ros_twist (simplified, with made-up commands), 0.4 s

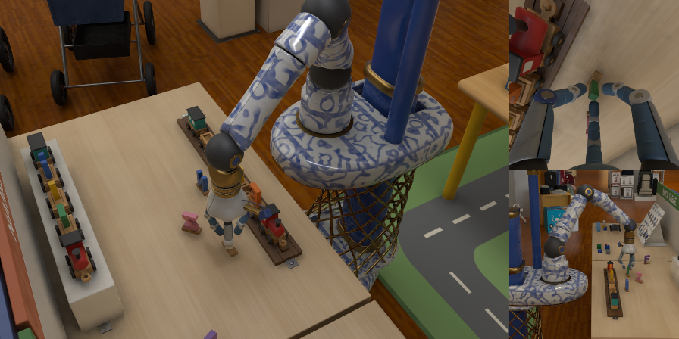R 466 225 878, 0 -1 -100, 100 8 0, 27, tips 0 -22 146, 19 11 146, -18 11 147. Base. Camera 765 905 1796, -34 -63 -70, -88 47 0

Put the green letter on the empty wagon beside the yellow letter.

twist: {linear: {x: -0.001, y: 0.000, z: -0.029}, angular: {x: 0.00, y: 0.00, z: 0.00}}
gripper: {position: 0.013}
thumb: {thumb_x: 0.000, thumb_y: 0.013, thumb_z: 0.000}
index: {index_x: -0.012, index_y: -0.006, index_z: 0.000}
middle: {middle_x: 0.010, middle_y: -0.006, middle_z: 0.000}
cmd_vel: {linear: {x: 0.000, y: 0.000}, angular: {z: 0.000}}
